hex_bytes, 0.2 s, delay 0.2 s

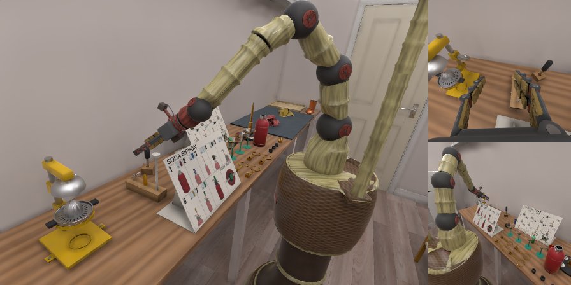R -238 367 781, -74 64 23, 29 0 96, 73. Base. Camera 652, 3 39 92, 100 -7 0

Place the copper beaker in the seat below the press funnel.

7F5A5979F7D7775820729800800800
